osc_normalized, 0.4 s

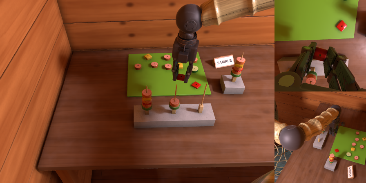R 681 -183 137, 1 0 -100, -65 -76 -1, 30. Base. Camera 128 192 725, 66 -23 -72, -36 -93 -4

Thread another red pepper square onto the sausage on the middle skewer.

[-0.265, 0.250, 0.384, 0.002, -0.003, 0.396, 0.59, 0.000, 0.000, 0.000]
